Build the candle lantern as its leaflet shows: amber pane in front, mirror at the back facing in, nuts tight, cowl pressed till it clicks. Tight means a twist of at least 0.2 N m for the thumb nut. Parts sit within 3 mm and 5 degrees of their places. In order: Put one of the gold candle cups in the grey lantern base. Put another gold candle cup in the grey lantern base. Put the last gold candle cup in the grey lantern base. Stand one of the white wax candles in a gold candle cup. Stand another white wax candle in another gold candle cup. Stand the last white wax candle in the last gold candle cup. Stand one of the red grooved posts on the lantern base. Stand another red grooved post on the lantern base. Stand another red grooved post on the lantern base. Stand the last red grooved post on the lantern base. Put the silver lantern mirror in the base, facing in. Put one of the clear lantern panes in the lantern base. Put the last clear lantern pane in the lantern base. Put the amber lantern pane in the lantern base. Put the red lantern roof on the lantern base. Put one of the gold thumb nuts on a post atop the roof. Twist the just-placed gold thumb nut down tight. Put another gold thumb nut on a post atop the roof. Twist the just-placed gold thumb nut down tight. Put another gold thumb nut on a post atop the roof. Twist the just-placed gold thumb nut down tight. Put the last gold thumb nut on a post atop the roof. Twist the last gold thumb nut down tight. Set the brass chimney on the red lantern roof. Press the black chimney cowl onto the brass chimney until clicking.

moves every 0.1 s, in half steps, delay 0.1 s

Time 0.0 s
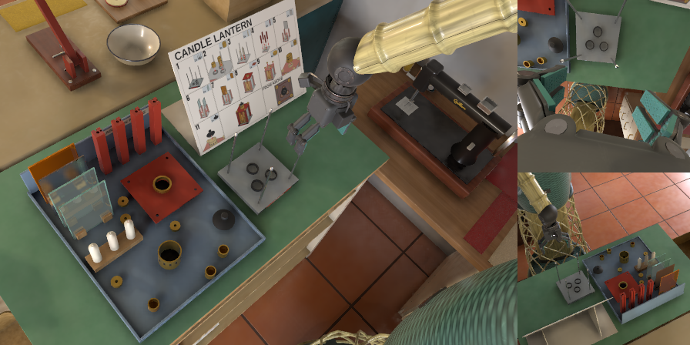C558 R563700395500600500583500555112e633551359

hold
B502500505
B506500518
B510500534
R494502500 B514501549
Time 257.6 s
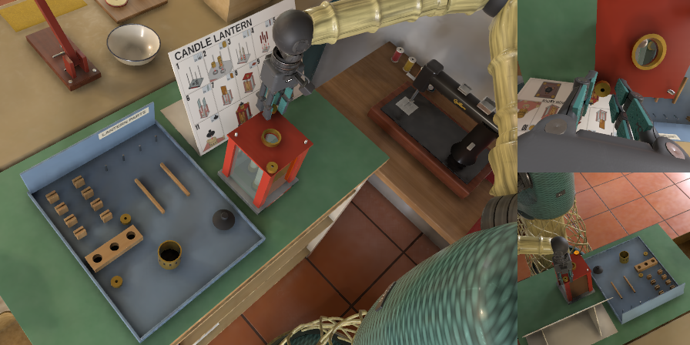C558 R541715426500600500421500439033e655636457

R499500498500418500500
R500500498500460500500
hold
hold
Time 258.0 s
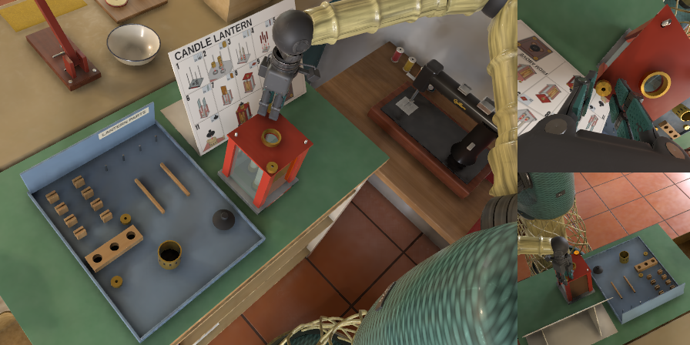C558 R541715426500600500467500406033e655636457

R498498500
hold
hold
hold
hold
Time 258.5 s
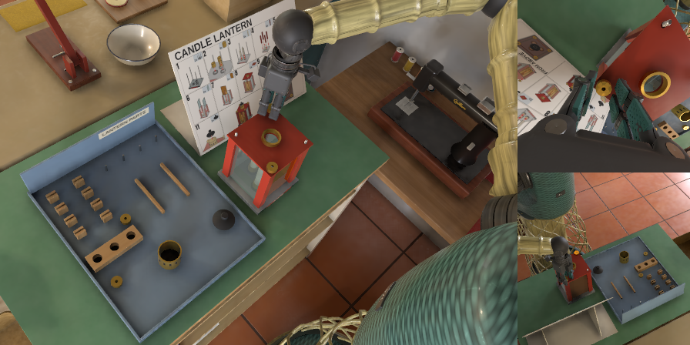C558 R541714426500600500466500406033e655636457

R498500500500542500485e502500500
R498500500500586500500
R500498498500600500500e500494498
R499498496500600500500
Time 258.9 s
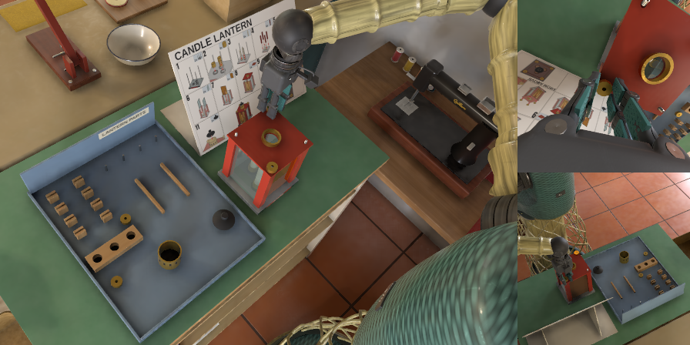C558 R541715427501600500431500428024e655636457

R497498495500602500500e498494500
R497498495500602500493
R495498495500600502504e499492498
R495498495500600500500
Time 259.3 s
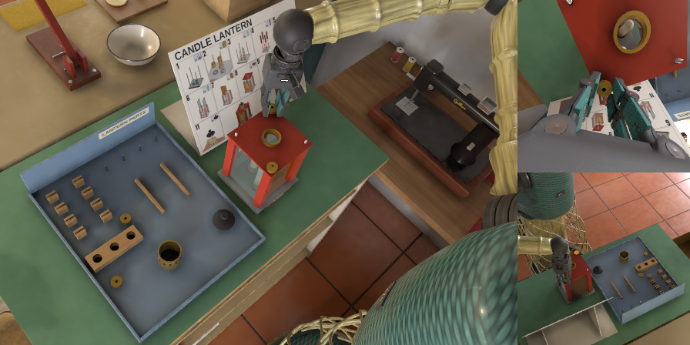C558 R542715427501600500400501497023e655634457

R493498494500602500500e496494499
R493498494500602502500e498498500
R493498496500600502500e499490498
R494498499500600502500e497490497
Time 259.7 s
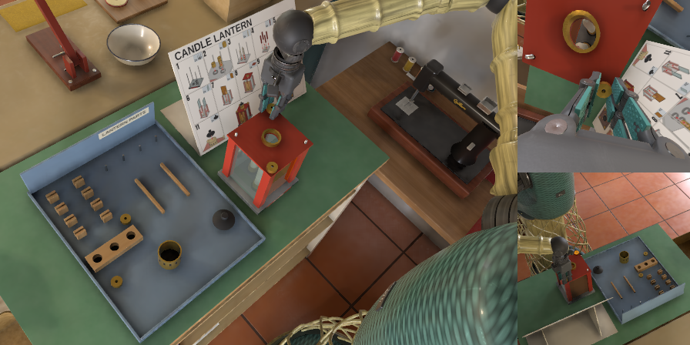C558 R542715426501600500427501568022e655633456

R492498498501602502500
R492498498502602500500e496492499
R492498498500600500500
R492498498500600502500
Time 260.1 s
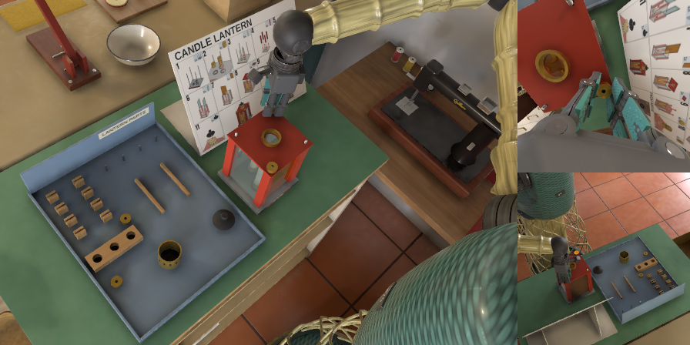C558 R542715426501600500495500600021e654631456

R494498499501602502500e499488496
R494498499501602502500
R494498499500602502500e499492498
R492498498500600502500
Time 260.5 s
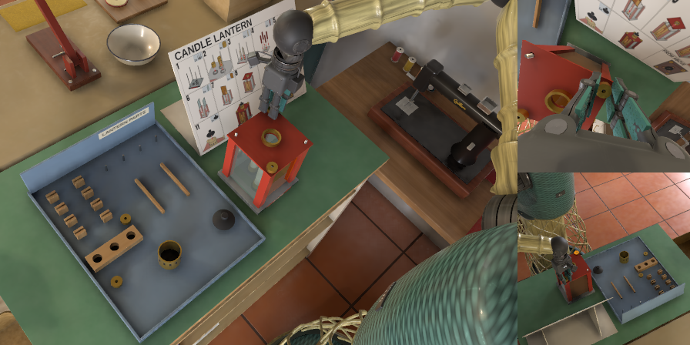C558 R542715426501600500567500574021e654628455

R492498498502600500500e497488497
R492498498502602500500e497490497
R492498498500600502500e499486496
R492498498500602502500e497484495
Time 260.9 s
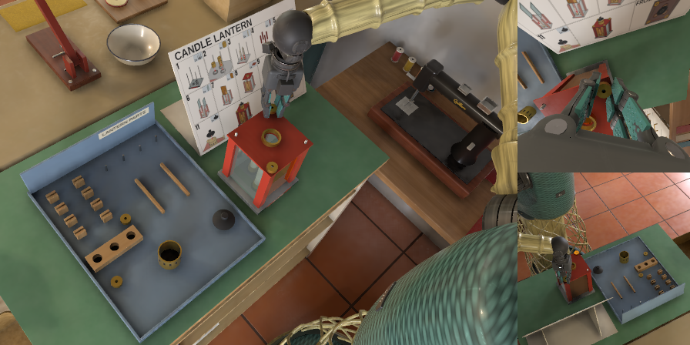C558 R542715426501600500600499506021e653625454

R492498498501598502511e497484495
R492498498501538502500e500492498
R494498499500456502500e501508502
R498500500500412500500
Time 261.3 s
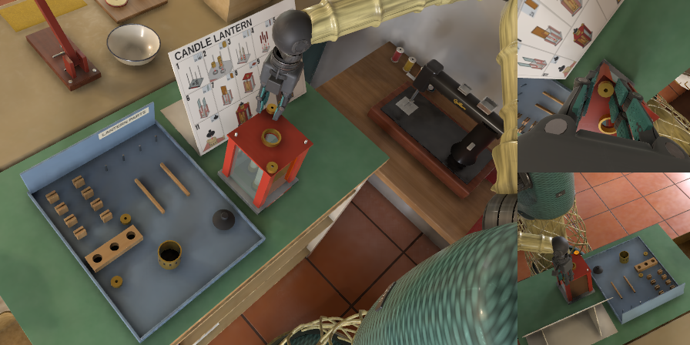C558 R540715426501600500596499473033e653623454

R502498500500400500500e505516505
R500498498500400500500
R499500498500400500500e503514505
R499498498500398500500
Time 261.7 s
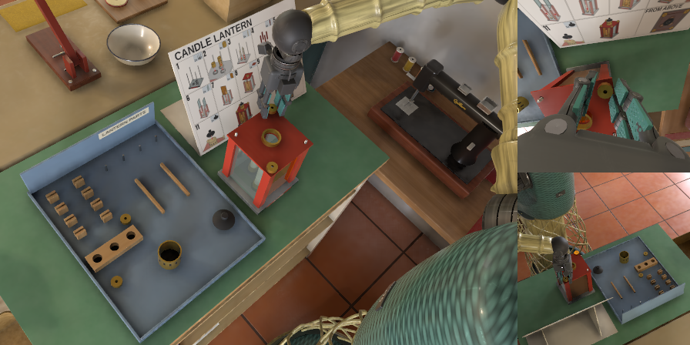C558 R541715426501600500592500539033e653625455

R500500500500398500500e503512503
R500500500500400500500
R500500500500400500500e503516505
R499498498500398500500
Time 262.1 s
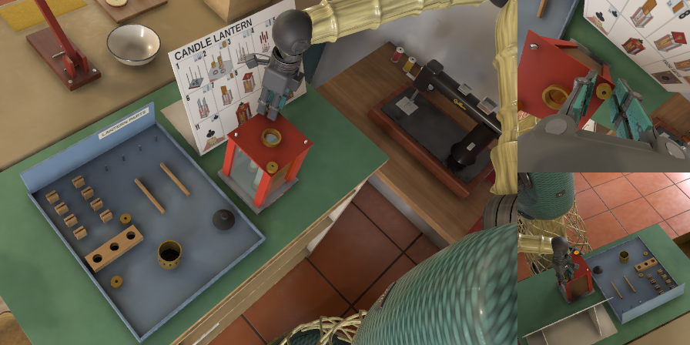C558 R541715426501600500538500592033e654628455

R500500498500400500500e503512503
R500500498500400500500
R500500500500398500500e503512503
R498500500500400500500
